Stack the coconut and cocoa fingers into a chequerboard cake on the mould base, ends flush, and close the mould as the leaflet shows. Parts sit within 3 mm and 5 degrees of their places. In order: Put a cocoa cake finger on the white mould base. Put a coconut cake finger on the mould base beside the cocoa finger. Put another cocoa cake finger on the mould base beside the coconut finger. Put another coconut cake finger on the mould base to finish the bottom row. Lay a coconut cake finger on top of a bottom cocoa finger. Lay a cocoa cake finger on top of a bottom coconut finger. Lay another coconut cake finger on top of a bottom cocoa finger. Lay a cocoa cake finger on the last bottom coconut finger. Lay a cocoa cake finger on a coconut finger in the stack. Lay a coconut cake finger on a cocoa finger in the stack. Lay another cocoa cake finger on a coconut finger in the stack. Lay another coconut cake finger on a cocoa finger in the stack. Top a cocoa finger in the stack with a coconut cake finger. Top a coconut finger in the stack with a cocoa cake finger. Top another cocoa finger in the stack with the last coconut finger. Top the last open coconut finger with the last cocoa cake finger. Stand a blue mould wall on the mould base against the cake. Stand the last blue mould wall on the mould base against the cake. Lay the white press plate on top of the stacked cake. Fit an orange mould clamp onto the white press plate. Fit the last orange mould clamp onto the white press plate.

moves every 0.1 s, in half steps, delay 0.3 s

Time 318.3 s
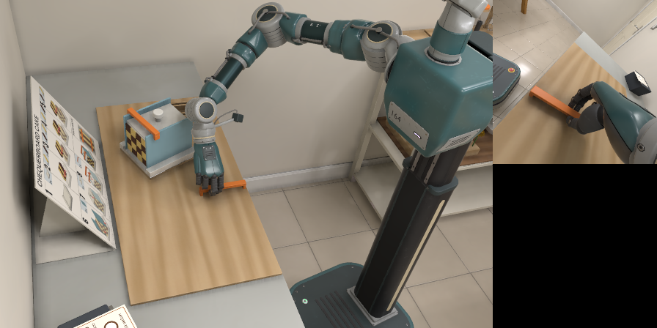C543 R502775514500600500530500404014t515532625i524561625m507561626r490540566l479539559e537689591

Rt501514497i499499499m499494498r500500497l500500498
Rt501517495i499497498m499493497
Ri499495498l500500497
Rt501513496i499493498m500492497r500500497
Rl501501498
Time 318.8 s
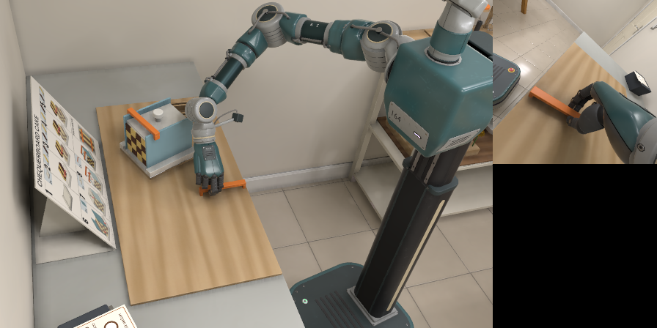C543 R502775514500600500529500404012t515533625i524561625m506560626r490540565l479539558e537688591

Rr500500497l501501498
R503494499
R503474499r500500497l500500498
R500446500
R498420504499504502500r499501497l500500498
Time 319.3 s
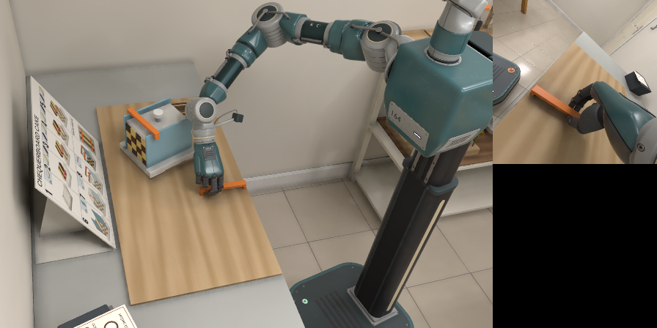C543 R502775514500600500529500404011t515534624i524560625m506560626r491540561l479540555e537688591

R495404511500508500500
R485396524500516500500
R475398536500524500500r500501499l500501499
R465412550500532500500
R459428558500538500500
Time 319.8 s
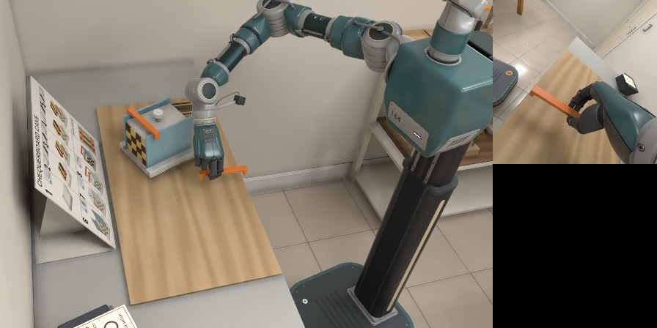C543 R501758515499600500526500403011t515534624i524560625m507560626r490541557l479541552e539683596

R457444561500540500500r500501499
R457456561500540500500
R455466560500540500500
R455474560500540500500
R457478561500540500500
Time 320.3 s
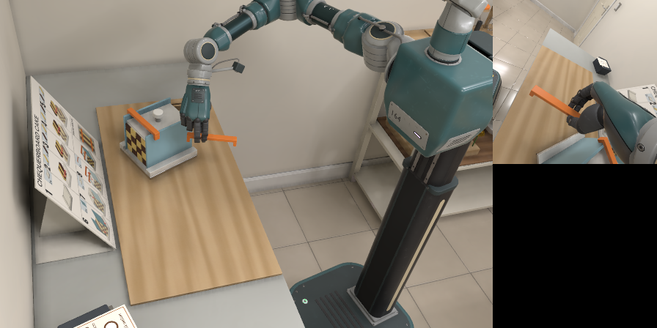C543 R491739529499600500495500400011t515534624i524560625m507560626r490542556l478542551e548674605

R457480561500540500500
R457482561502540501500
R457482561502540501500
R457482561502540501500
R458482559500538500500
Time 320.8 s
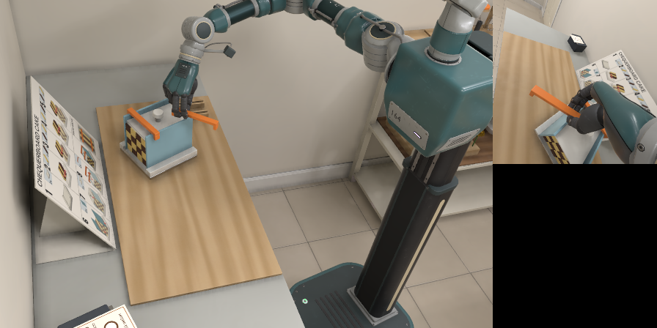C543 R478733545500600500461500408011t515534624i524560625m507560626r490542556l478542551e554671609

R462492557500536500500
R464504551502534501500
R477520536502524501500
R488528519501512503500
R499522506
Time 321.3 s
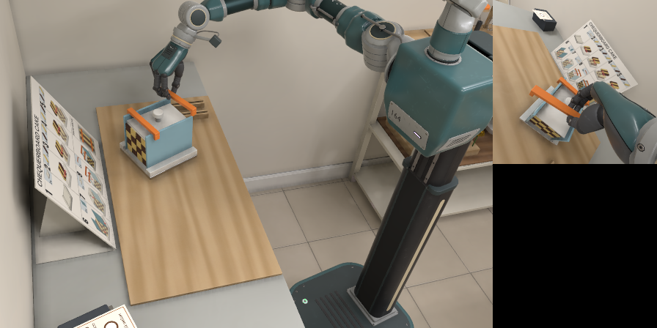C543 R467730560501600500432500427011t515534624i524560625m507560626r490542556l478542551e556670611

R502508501500502500500
hold
hold
hold
R503510499495500497500
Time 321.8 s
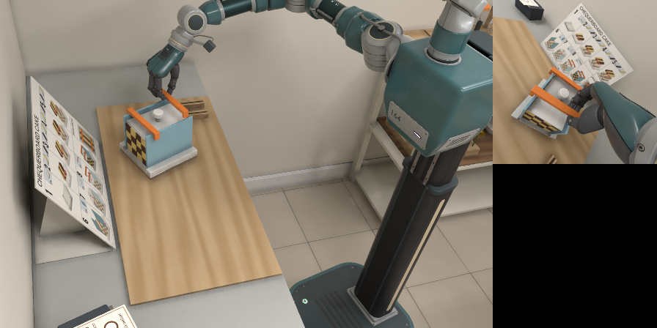C543 R464735564500600500426500433011t515534624i524560625m507560626r490542556l478542551e555671611

R504520500489500495500
R504518500491500495500t500513496m499492496r500501500
R503506499
hold
hold
hold
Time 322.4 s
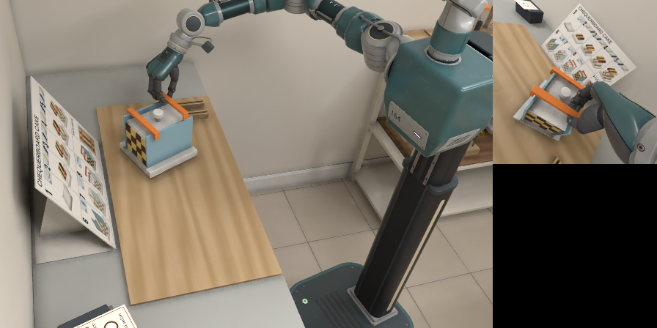C543 R464738565503600495426499433011t515534624i524560625m506560626r490543556l478542551e554671610

R503502499497500496500
R502506501496500495500
R503508499
R504508500498498499500
R506506496
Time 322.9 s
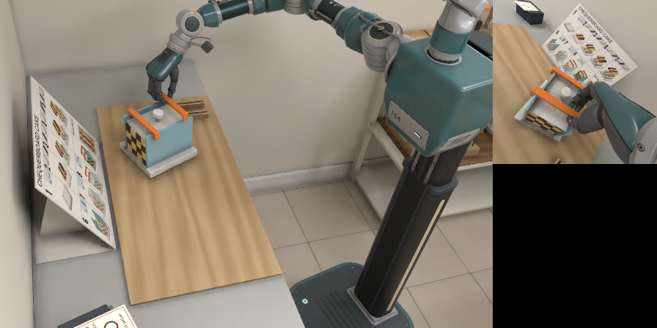C543 R464738564505600494426499433011t515533625i524560625m506559625r490543556l478542551e554672610

R506504496500500500500
R505502494503500504500
R505502496506500505500
R506504496508500506500
R505506498506500505500
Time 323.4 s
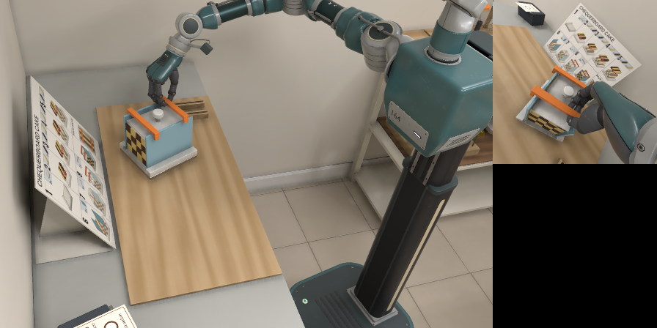C543 R464740564505600493426499433011t515533625i524560625m506559625r490543556l478542551e553672609

R503510499504500505500t499513496l500500499
R503510499
R503506499502500501500
hold
R503498499500500500500
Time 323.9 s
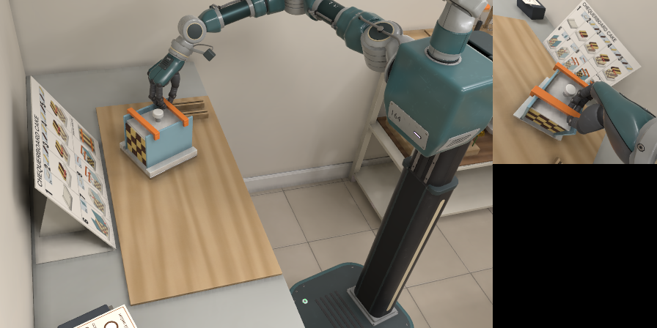C543 R464743564501600498426499432011t515533625i524560625m506559625r490543556l478542551e554672610

hold
hold
hold
R504498497
hold
Rt500507498i499497499m500496499
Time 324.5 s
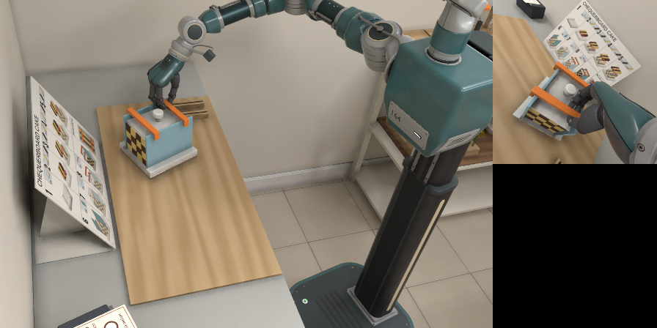C543 R464743564501600498426499433011t515533625i524560625m506559625r490543556l478541551e554672610

Rt500501500i500500501m500499500
Rt500499500i500501500m500501500
Rt500499500i500502500m500502500
Rt500498499i500502499m500502499
Rt500498500i500503500m500503500
Rt500492500i500508500m500508500r500498503l500499503
Rt500494500i500507500r500499503
Rr500498506l501498506
Rr500500504l501499503
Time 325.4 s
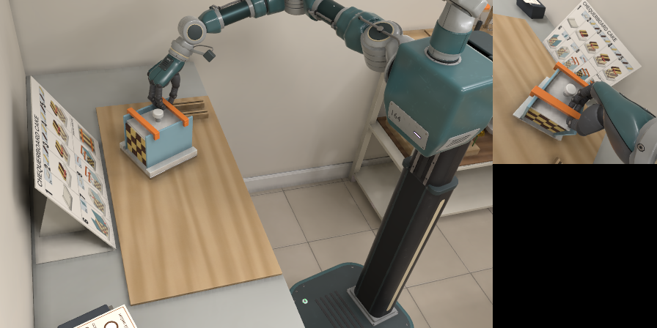C543 R464743564501600498426499433018t515530624i524563625m506563625r490543556l478541551e554672610

Rr500499503
Rr500500502l500500502
hold
Rr500500502
R503486499r500500502l500500502
R503468499
R511452497r500499501
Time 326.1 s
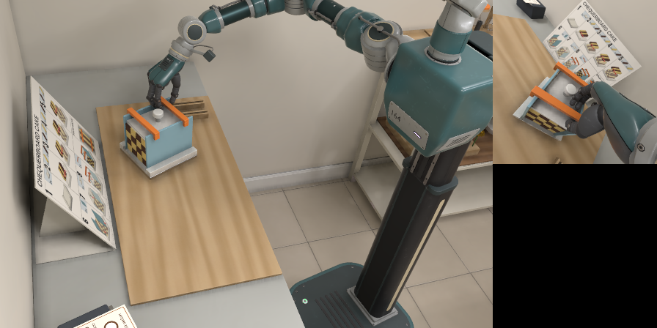C543 R464743564501600498426499433030t514524624i524569625m506569625r490541563l478539557e554672610

R526444493r500499501
R536438491
R539436493
R538438492
R538440492
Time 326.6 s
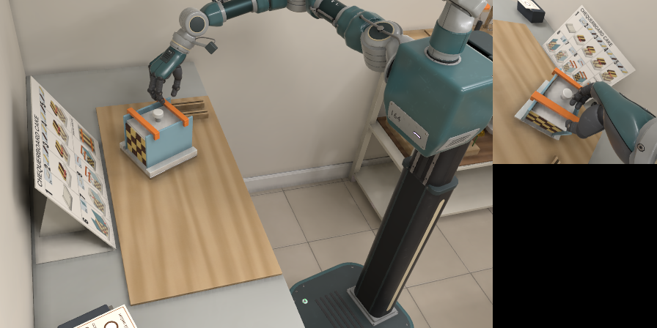C543 R466735563501600498426499433030t514524624i524569625m506570625r490540566l478539559e557670612

R529452492
R518474496
hold
hold
hold
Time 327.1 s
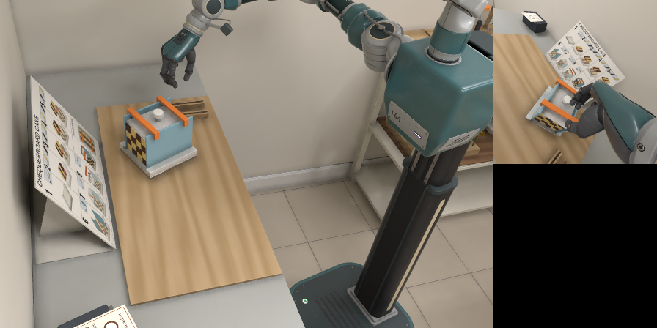C543 R475720562500600498426499432030t514524624i524569625m506570625r490540566l478539559e565665616

hold
R504498497
hold
hold
hold
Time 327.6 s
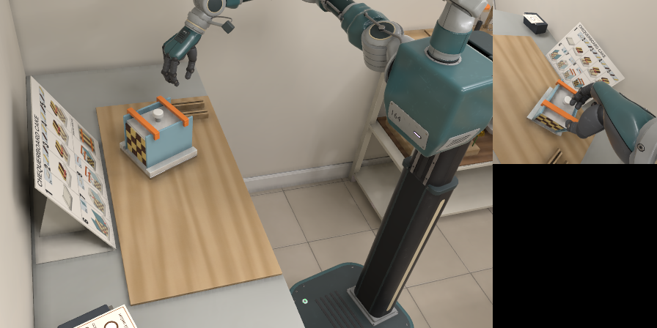C543 R475719562501600498426499432030t514524624i524569625m506570625r490540566l478539559e565665616

hold
hold
hold
hold
hold
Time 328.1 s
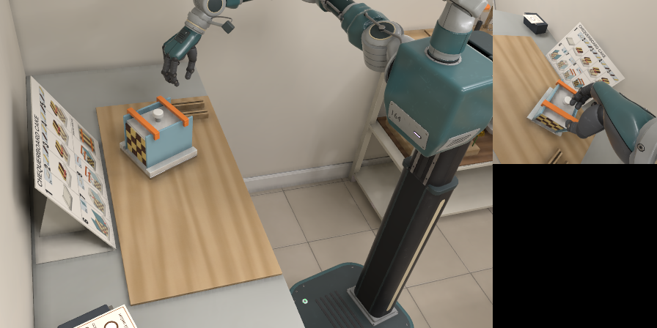C543 R475719562501600498426499432030t514524624i524569625m506570625r490540566l478539559e565665616

done
